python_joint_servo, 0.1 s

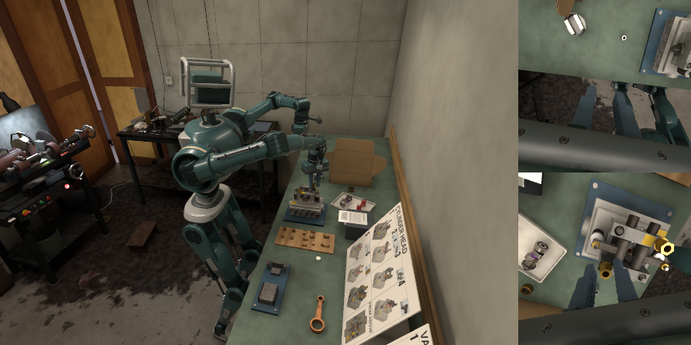R joints 110 -9 -118 73 120 -69 130, 448 98 150, 0 0 -100, -86 -51 0, 24. L joints 108 69 -91 123 104 -100 -131, 358 280 252, 1 0 -100, -12 -99 0, 24. Torso joints 450. Base. Camera 552 -1034 882, -26 82 -51, 96 27 -6
right.servo_j([1.914, -0.152, -2.055, 1.268, 2.090, -1.198, 2.276])
right.gripper.move(0.024)
left.servo_j([1.885, 1.207, -1.586, 2.152, 1.816, -1.737, -2.294])
left.gripper.move(0.024)
torso.move(0.450)
base.move(0.000, 0.000, 0.000)

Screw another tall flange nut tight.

right.servo_j([1.867, -0.135, -1.996, 1.265, 2.017, -1.241, 1.790])
left.servo_j([1.883, 1.208, -1.588, 2.154, 1.813, -1.734, -2.294])
torso.move(0.451)
